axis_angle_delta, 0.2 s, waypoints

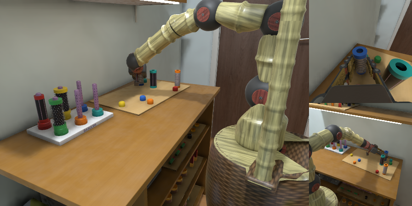R 758 -204 63, 51 -72 -47, -81 -59 1, 38. Camera -101 790 390, 57 -74 -36, -80 -60 -1

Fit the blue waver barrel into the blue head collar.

position: -0.6 1.1 0.9; rotation: -0.04 -0.01 1.00 0.6; gripper: 2.6
